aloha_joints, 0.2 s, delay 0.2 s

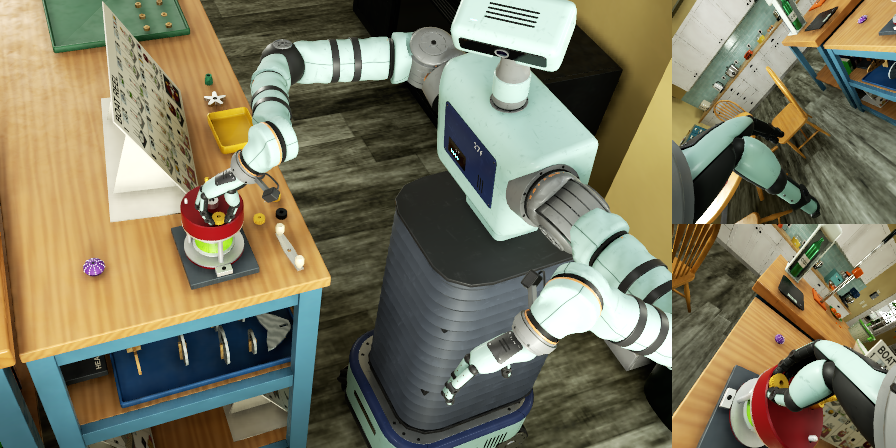R joints 91 39 -63 93 94 -122 130, 585 -71 156, -1 1 -100, 93 -37 -1, 15, tips 14 27 104, 20 54 105, 5 56 105. L joints -27 84 66 123 122 -100 53, 357 449 248, 0 0 -100, -100 0 0, 81, tips 13 10 103, 18 -89 104, 3 -90 105. Torso joints 213. Base. Camera 841 877 1188, -32 -61 -73, -92 39 8
[-0.470, 1.458, 1.146, 2.146, 2.121, -1.739, 0.927, 1.00, 0.013, 0.010, 0.103, 0.018, -0.089, 0.104, 0.003, -0.090, 0.105, 1.586, 0.677, -1.098, 1.617, 1.634, -2.123, 2.275, 0.19, 0.014, 0.027, 0.104, 0.020, 0.054, 0.105, 0.005, 0.056, 0.105, 0.213, 0.000, 0.000, 0.000]

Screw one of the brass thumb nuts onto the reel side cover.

[-0.472, 1.456, 1.151, 2.149, 2.123, -1.740, 0.928, 1.00, 0.013, 0.010, 0.103, 0.018, -0.089, 0.104, 0.003, -0.090, 0.105, 2.019, 0.475, -1.724, 1.213, 2.281, -2.164, 3.015, 0.04, 0.014, 0.027, 0.104, 0.021, 0.055, 0.105, 0.006, 0.057, 0.105, 0.213, 0.000, 0.000, 0.000]
